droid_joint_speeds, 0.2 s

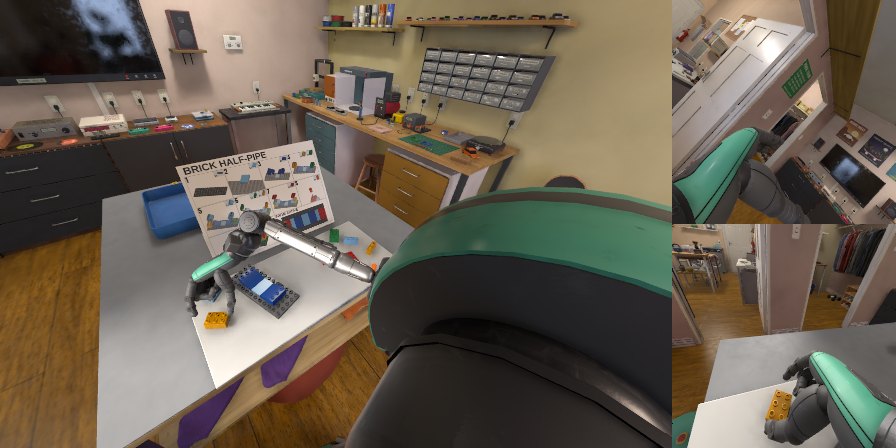R joints 27 32 -21 87 78 -77 -17, 470 -140 58, -35 37 -86, 73 68 -1, 41, tips 15 8 125, 15 85 126, 6 44 75, -10 40 66, -22 39 59. L joints -24 12 80 143 95 -53 50, 281 449 426, 84 -54 -2, -53 -82 -22, 96, tips 15 12 123, 21 -106 124, 4 -106 125, -13 -107 122, -28 -104 102. Torso joints 325. Base. Head -51 36. Camera 77 -68 554, 48 -63 -62, -78 -63 4

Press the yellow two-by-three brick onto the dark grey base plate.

[-0.01, -0.01, 0.00, -0.05, 0.00, 0.02, -0.06, 0.57, 0.000, 0.000, 0.000, 0.000, 0.000, 0.000, 0.000, 0.000, 0.000, 0.000, 0.000, 0.000, 0.000, 0.000, 0.000, 0.00, 0.00, 0.00, 0.00, 0.00, 0.00, 0.00, 0.00, 0.000, 0.000, 0.000, 0.000, 0.000, 0.000, 0.000, 0.000, 0.000, 0.000, 0.000, 0.000, 0.000, 0.000, 0.000, 0.000, 0.000, 0.000, 0.00, 0.00, 0.00]
